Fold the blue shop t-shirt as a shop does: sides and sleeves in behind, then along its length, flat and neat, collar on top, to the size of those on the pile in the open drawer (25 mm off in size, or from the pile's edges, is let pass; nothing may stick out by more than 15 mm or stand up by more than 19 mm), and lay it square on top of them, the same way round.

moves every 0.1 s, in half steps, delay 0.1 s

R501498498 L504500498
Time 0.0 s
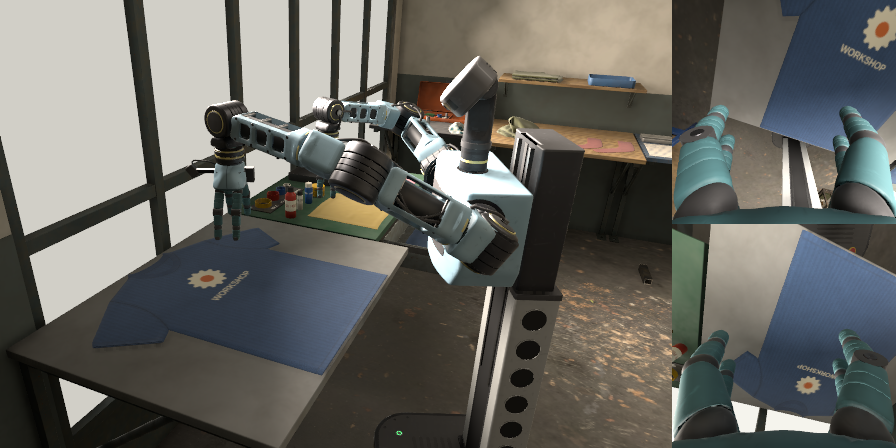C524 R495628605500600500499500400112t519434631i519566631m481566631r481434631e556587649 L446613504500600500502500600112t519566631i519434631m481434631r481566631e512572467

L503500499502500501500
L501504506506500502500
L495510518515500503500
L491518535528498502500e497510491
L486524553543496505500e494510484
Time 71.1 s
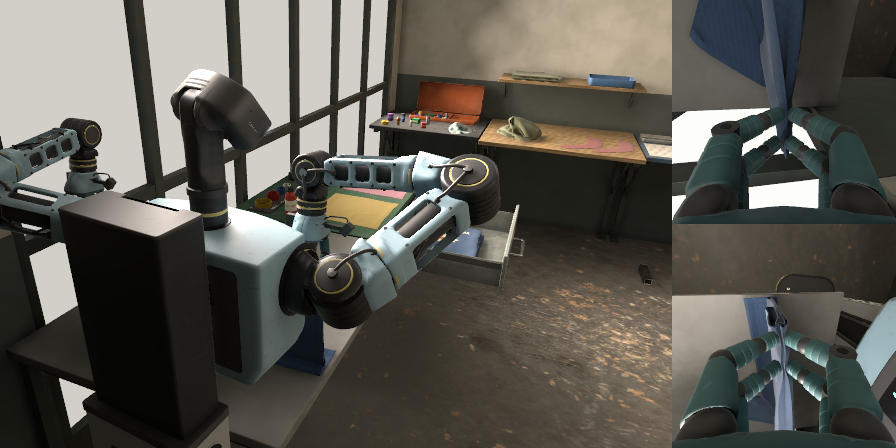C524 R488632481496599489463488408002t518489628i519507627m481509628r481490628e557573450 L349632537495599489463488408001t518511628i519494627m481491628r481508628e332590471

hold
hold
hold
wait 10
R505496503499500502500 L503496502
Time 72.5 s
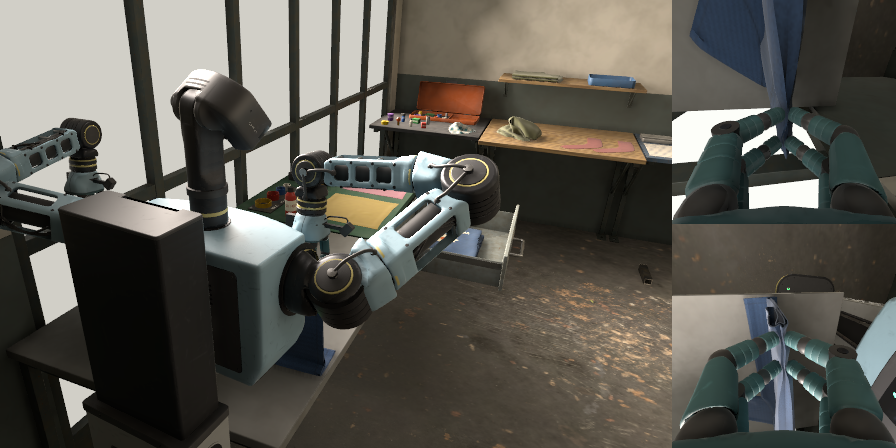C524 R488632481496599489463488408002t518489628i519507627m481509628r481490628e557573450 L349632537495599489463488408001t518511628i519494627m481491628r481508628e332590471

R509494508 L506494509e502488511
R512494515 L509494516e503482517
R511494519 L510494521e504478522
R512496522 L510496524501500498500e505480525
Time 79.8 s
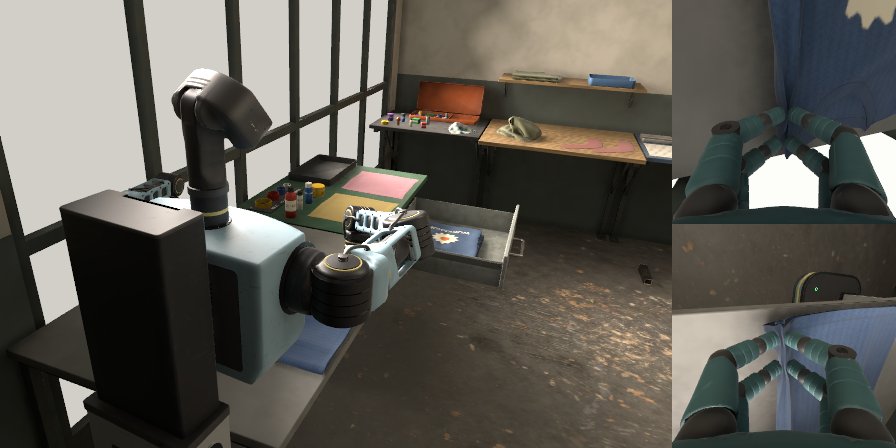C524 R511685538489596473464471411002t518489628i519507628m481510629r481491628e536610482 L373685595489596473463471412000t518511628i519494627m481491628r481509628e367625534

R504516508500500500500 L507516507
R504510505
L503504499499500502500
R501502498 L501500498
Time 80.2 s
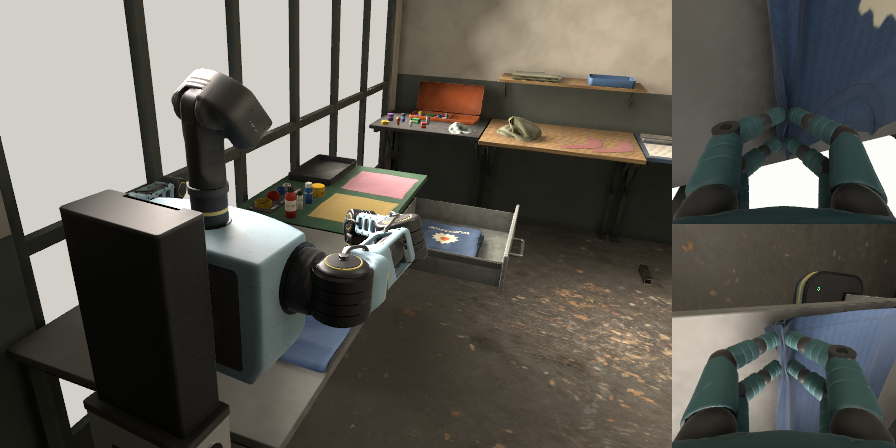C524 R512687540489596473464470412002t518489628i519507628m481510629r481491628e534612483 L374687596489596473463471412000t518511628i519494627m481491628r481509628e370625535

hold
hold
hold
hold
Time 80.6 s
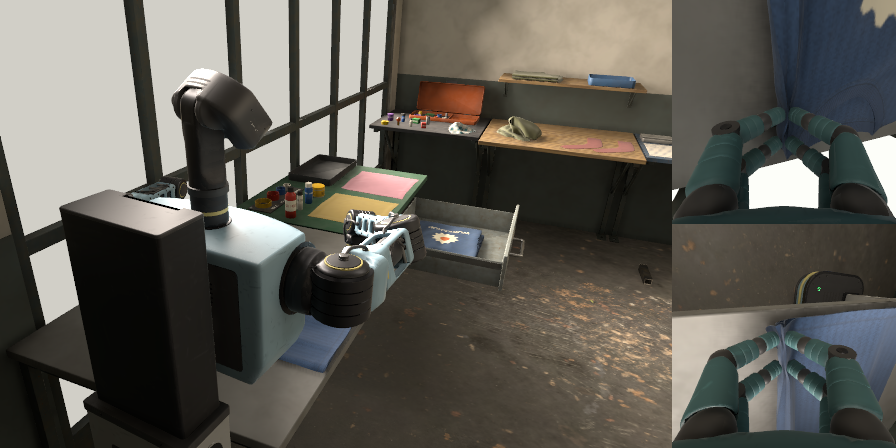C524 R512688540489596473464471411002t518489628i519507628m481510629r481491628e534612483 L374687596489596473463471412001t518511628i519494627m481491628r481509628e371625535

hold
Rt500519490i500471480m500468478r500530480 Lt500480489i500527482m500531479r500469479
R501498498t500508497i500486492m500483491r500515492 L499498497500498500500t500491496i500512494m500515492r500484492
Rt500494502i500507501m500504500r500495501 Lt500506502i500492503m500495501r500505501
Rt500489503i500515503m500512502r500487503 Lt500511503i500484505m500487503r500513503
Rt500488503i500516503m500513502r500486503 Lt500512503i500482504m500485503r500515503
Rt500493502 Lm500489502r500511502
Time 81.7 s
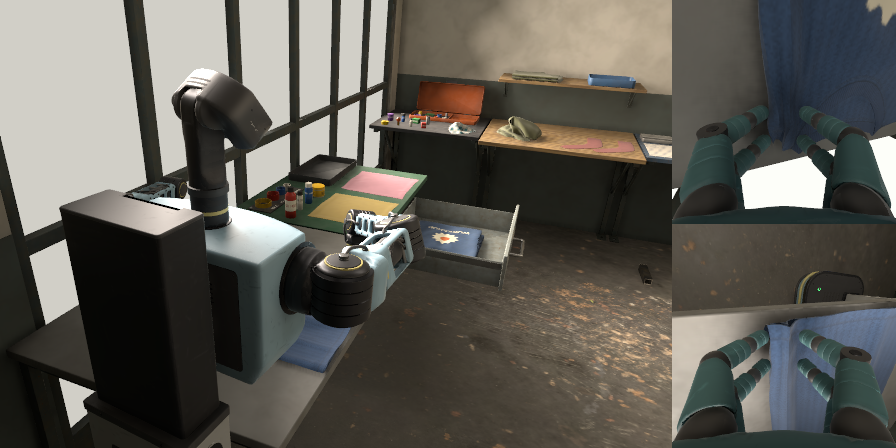C524 R512687540489596473464471411032t518476631i519524631m481525631r481476631e534612483 L374687597489596473464471411033t518524631i519476631m481476631r481524631e371625535

R501496498506500499500 L502496497506500499500
R501496498507500497500t500495500i500505500m500505500r500494500 L501496498507500497500t500505500i500495500m500495500r500505500
R501496498507500497500t500496500i500504500m500504500 L501496498507500497500t500504500i500495500m500496500r500505500
R501496498507500497500t500495500i500505500m500506500r500495500 L501494498507500497500t500505500i500494500m500495500r500505500
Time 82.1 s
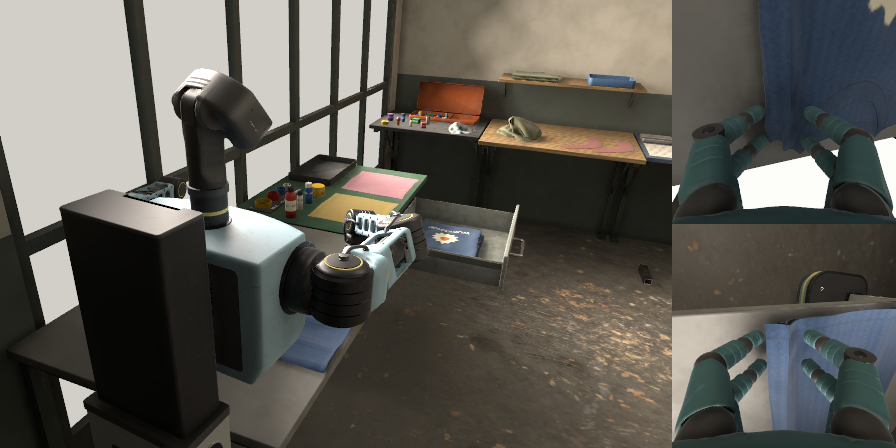C524 R512687541490597476464474411043t518470631i519529631m481529631r481470631e535611482 L374687597490597476464474410043t518530631i519471631m481471631r481529631e368625534

R501496498507500497500t500496500i500505500r500496500 L501494498507500497500t500504500i500495500m500495500r500505500
R503496499507500497500t500495500i500506500m500505500r500495500 L501494498507500497500t500505500i500495500m500494500r500505500
R503494499507500497500i500504500r500496500 L501492498508500496500r500504500
R502490501509500497500 L503490499509500497500
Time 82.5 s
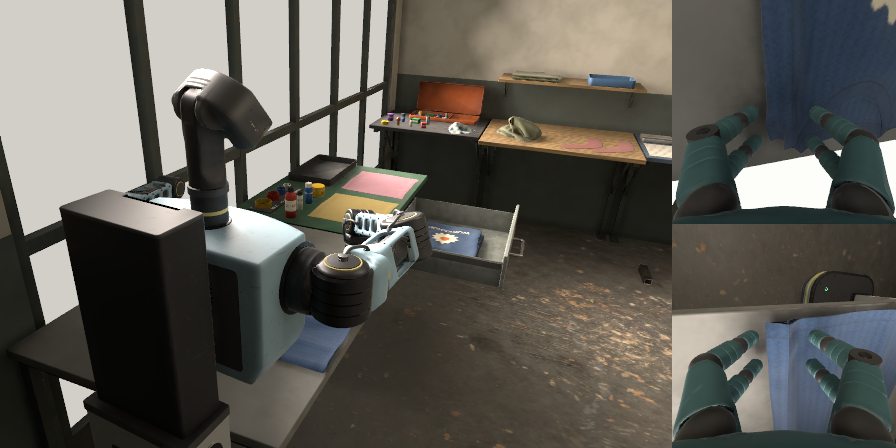C524 R512687541492597479463477410054t518465631i519535631m481535631r481466631e537610482 L374687597492598480463478410054t518535631i519465631m481465631r481534631e366625533

R502486501512500496500 L502486501511500495500m500499500
R502480501512500496500m500501500 L503480502512500496500i500499500
R503474502513500495500e514472493 L503474502513500495500
R503470502514500493500e513466492 L502468504516500494500
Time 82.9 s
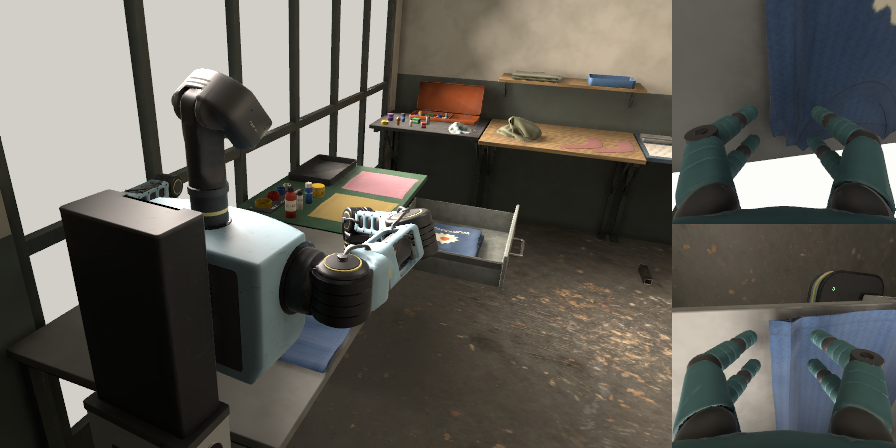C524 R513684542494599485463484409055t518464631i519536631m481536631r481464631e540607480 L374684598494599486463484408056t518536631i519464631m481464631r481535631e362624531

R504464505516500494500 L504464505517500492500
R504462508516500494500 L504460508517500492500
R507464512519500493500 L508464510517500492500
R507470512516500494500 L507468512517500492500
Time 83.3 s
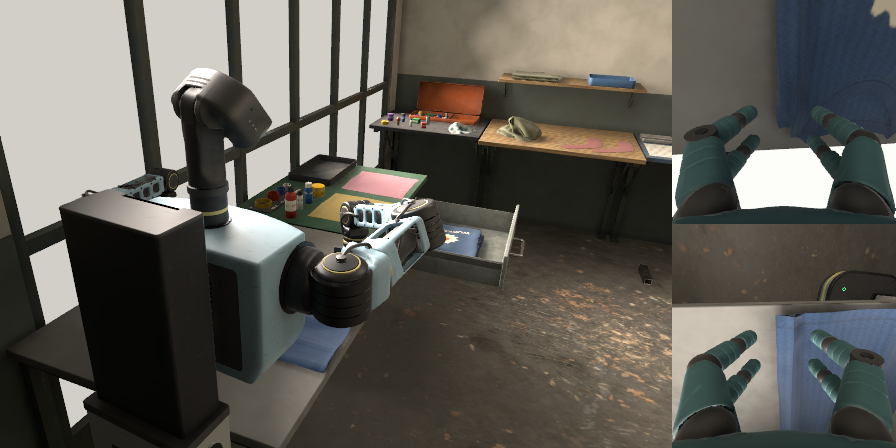C524 R513679544498600494462494408055t518464631i519536631m481536631r481464631e542602478 L375679600498600495462494407056t518536631i519464631m481464631r481535631e357622528

R505480511512500496500 L506480509
hold
hold
R501498498503500499500 L501496498
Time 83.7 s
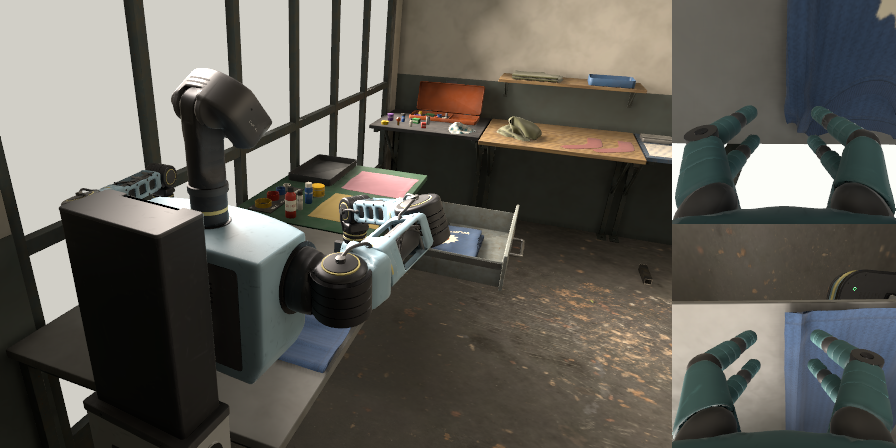C524 R514676545500600499462499407055t518464631i519536631m481536631r481464631e543600478 L376676601500600500462500407056t518536631i519464631m481464631r481535631e356621527

hold
hold
hold
R503504499 L500504500
R503510502 L499508502
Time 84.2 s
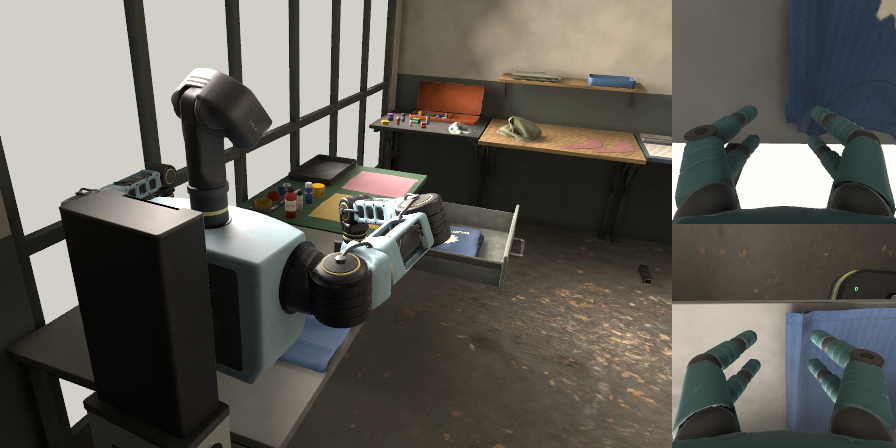C524 R514676545500600500462500407055t518464631i519536631m481536631r481464631e543600477 L376676601500600500462500407056t518536631i519464631m481464631r481535631e356621527

R503516502 L499516504
R505520503 L499518504
R505522503 L498522503
R505526503 L498526503
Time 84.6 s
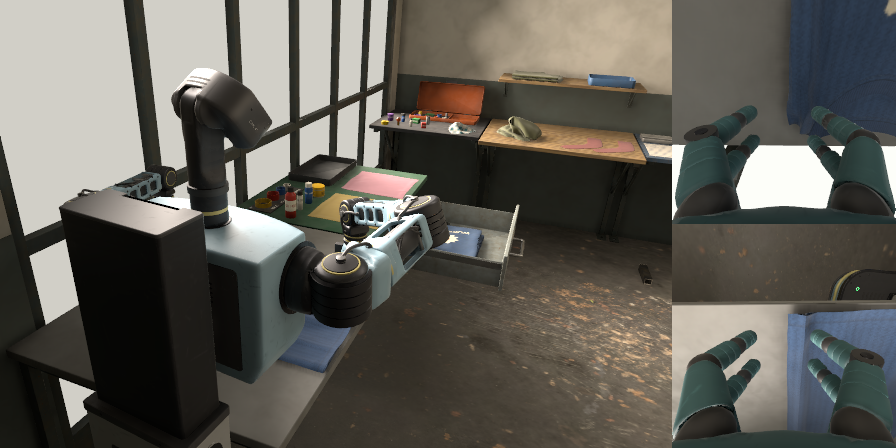C524 R514679546500600500462500407055t518464631i519536631m481536631r481464631e543601478 L375679603500600500463500407056t518536631i519464631m481464631r481535631e357622528

R503528502 L498528503
R501530503 L501530503502500501500
R502530501 L499528502
R502530501 L500528500
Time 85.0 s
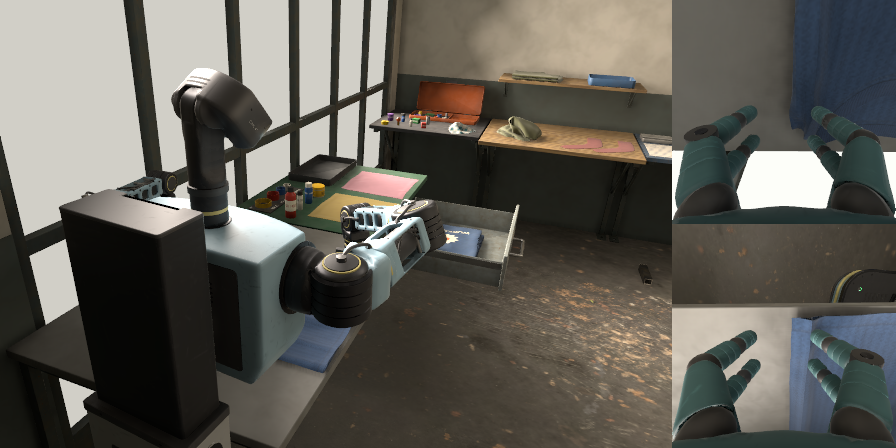C524 R515684547500600500462500407055t518464631i519536631m481536631r481464631e541604479 L375684603500600500462500407056t518536631i519464631m481464631r481535631e359624528

R503526499 L500524500
R503522499 L501520498
L501514498
R499508497
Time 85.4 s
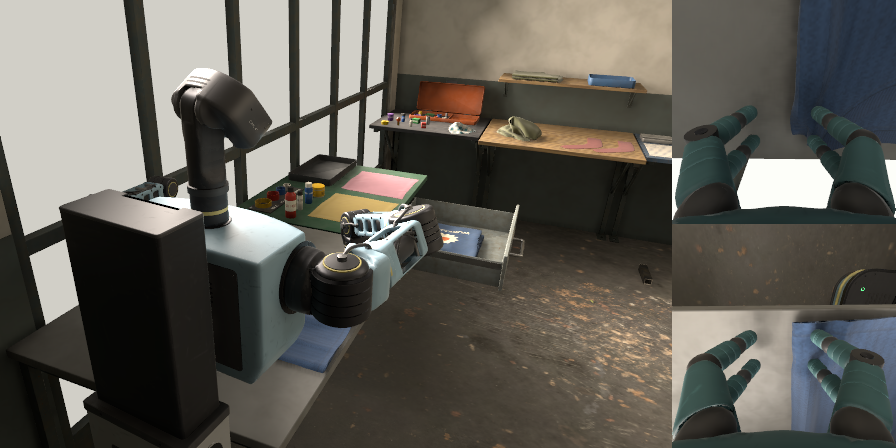C524 R515688547500600500462500407055t518464631i519536631m481536631r481464631e541607479 L375688604500600500463500407056t518536631i519464631m481464631r481535631e360625529

hold
hold
hold
hold
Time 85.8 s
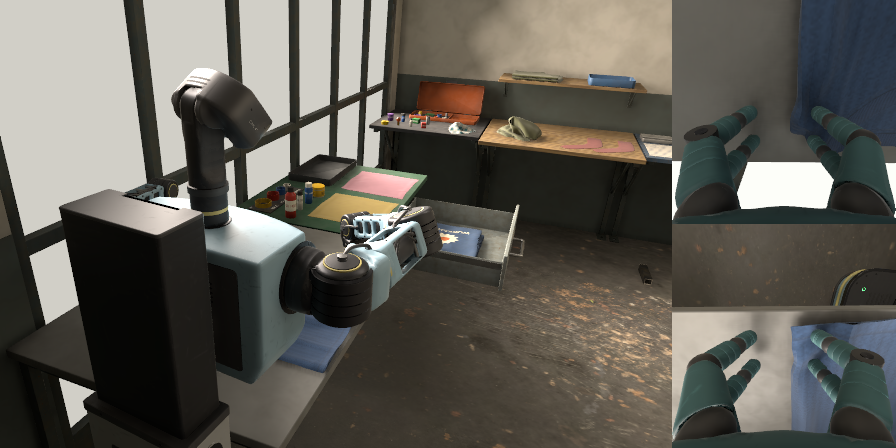C524 R515688547500600500462500407055t518464631i519536631m481536631r481464631e541607480 L375689604500600500462500407056t518536631i519464631m481464631r481536631e360625529

hold
R502502497m500501500 L499500497
L499502497
R502504497 L501506496
R499504497m500501501 L501506496
R499506497 L502506497
L501506498
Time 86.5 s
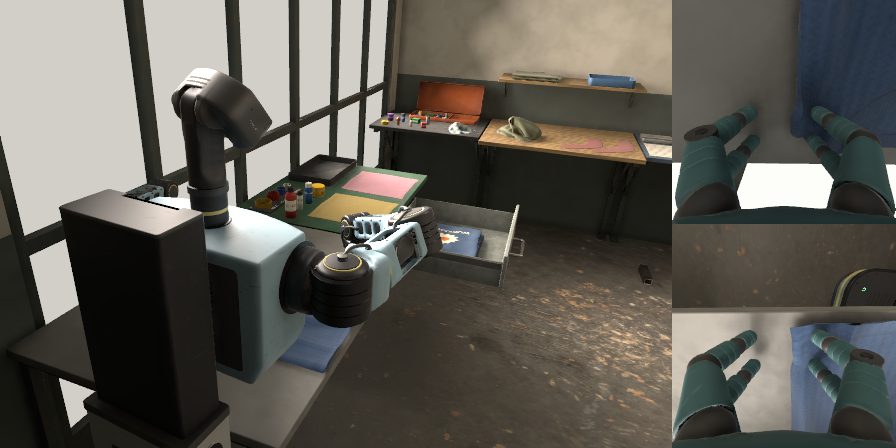C524 R515689547500600500462500407055t518464631i519536631m481536631r481464631e540607480 L375689604500600500462500407055t518536631i519464631m481464631r481535631e360626529

Lt501501500
Rm500501500 L501504498
R501504498
Ri500501500
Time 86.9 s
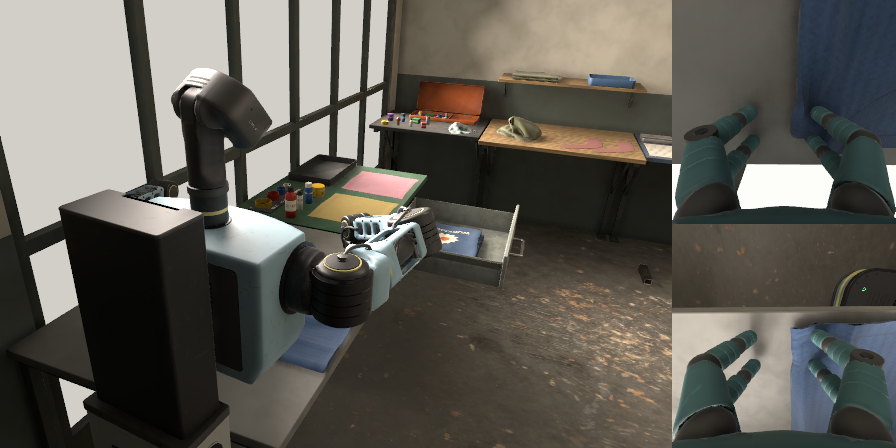C524 R515689547500600500462500407055t518464631i519536631m481536631r481464631e540607480 L375690604500600500462500407055t519536631i519464631m481464631r481536631e360626529

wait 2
R499498497m500501500 L502496497t500501500
R499492497 L502488497
R501484498 L503478495
R501480498 L503472495502502501500t500501500
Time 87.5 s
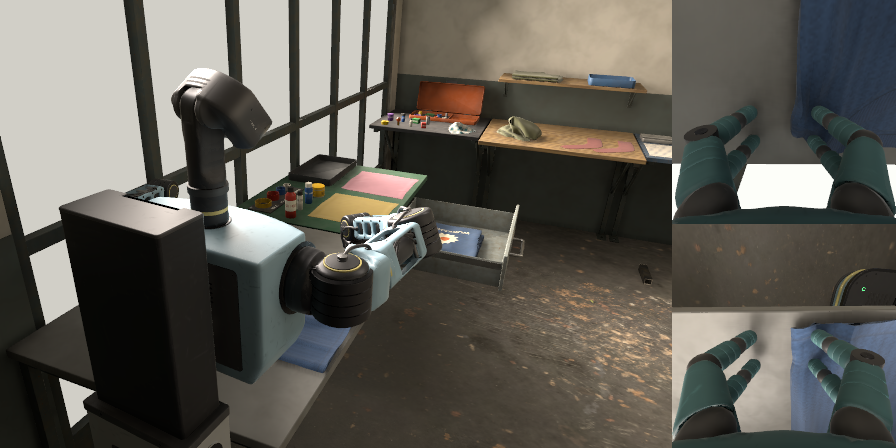C524 R515689547500600500462500407056t518464631i519536631m481536631r481464631e541607480 L375689604500600500462500407056t519536631i519464631m481464631r481536631e360626529

R501476498500510500500 L506468492500512500500
R499476497500522500500r500499500 L507466490500522500500r500501500
R499476497500530500500 L512466489500530500500
R499476497500534500500 L515466486500534500500
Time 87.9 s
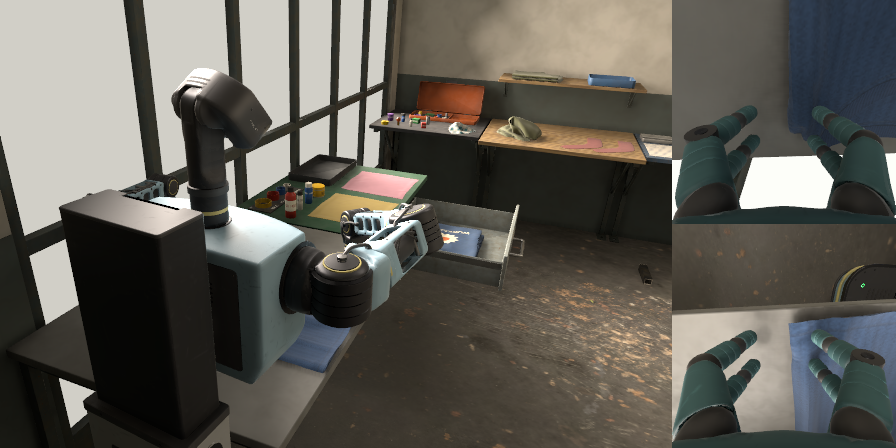C524 R515685547500600500454500411056t518464631i519536631m481537631r481464631e541605479 L376684603500600500454500411057t519537631i519464631m481464631r481536631e358624528

R501474498500536500500 L520468482500536500500
R501474498500538500500 L522468479500536500500
R501476498500538500500 L528468473500536500500
R498476499500536500500t500499500 L532470471500536500500i500499500m500499500
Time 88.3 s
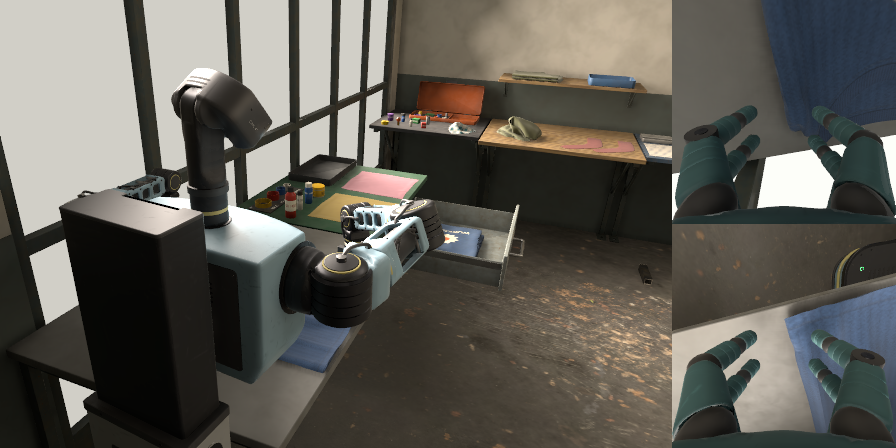C524 R515681547500600500437500422056t518464631i519536631m481537631r481464631e541603479 L379679600499600500438500422057t519537631i519464631m481464631r481536631e356622527

R500478500500536500500 L537470467500536500500
R500478500500536500500 L542472463498538499500
R500480500500536500500 L547474459498536499500
R498480499500536500500r500499500 L554476457498536499500r500501500
